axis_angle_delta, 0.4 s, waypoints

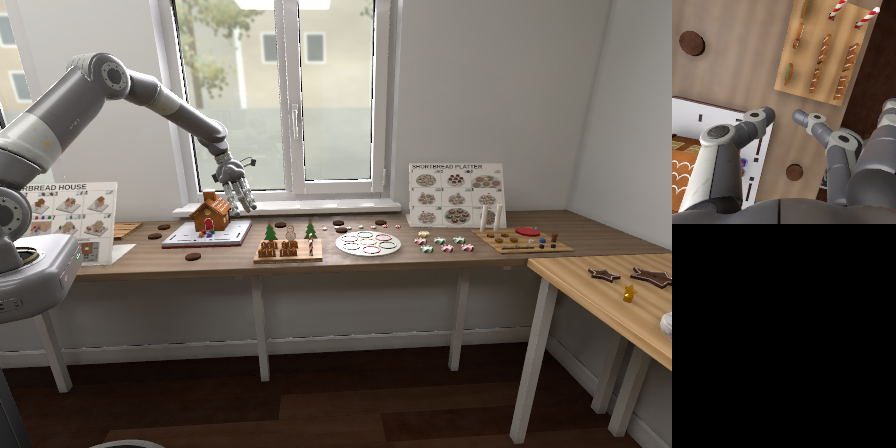R 630 417 168, 31 -11 -94, -20 -98 5, 22, tips 0 -24 176, 30 124 157, 0 21 179, -30 124 157. Base. Camera 387 -832 505, 42 85 -32, 89 -45 -1

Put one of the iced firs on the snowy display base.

position: 6.2 -3.2 -0.8; rotation: -0.08 -0.01 -1.00 12.4; gripper: 2.2; thumb: 0.0 0.0 0.0; middle: 0.0 -0.1 0.0; ring: 0.0 -0.1 0.0
base: 0.0 0.0 0.0
